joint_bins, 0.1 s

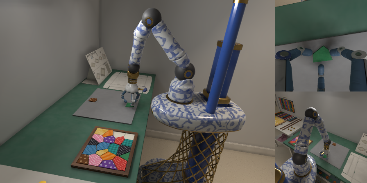R joints -2 35 -33 137 57 23 -117, 334 -140 24, 1 2 -100, 81 59 2, 50, tips 0 -34 134, 28 17 134, -29 17 134. Torso joints 547. Base. Camera 458 964 594, -13 -91 -40, -99 11 9

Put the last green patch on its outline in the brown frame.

130 131 131 126 131 127 127 90 128 128 128 128 128 128 128 128 128 128 128 128 128
